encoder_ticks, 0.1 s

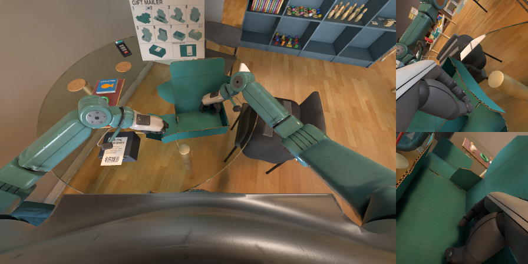R joints 50 16 -44 74 63 -70 -46, 535 -54 37, 1 0 -100, 22 98 0, 28, tips 15 17 124, 15 77 125, 6 43 74. L joints 25 49 -32 127 68 -64 -43, 392 147 104, 25 -7 -97, -6 99 -8, 0, tips 15 -41 124, 17 -54 126, 6 -43 74. Torso joints 278. Base. Head 0 62. Camera 144 0 563, 47 0 -88, 0 -100 0
2621,2227,1551,2888,2768,1249,1525,28,15,17,124,15,77,125,6,43,74,2336,2605,1679,3490,2824,1319,1556,0,15,-41,124,17,-54,126,6,-43,74,278,0,0,2048,2048,2752

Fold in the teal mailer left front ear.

2621,2227,1551,2887,2767,1249,1525,28,15,16,124,15,77,125,6,44,74,2251,2589,1673,3560,2675,1340,1674,0,17,-53,120,19,-41,121,6,-43,72,278,0,0,2048,2048,2752
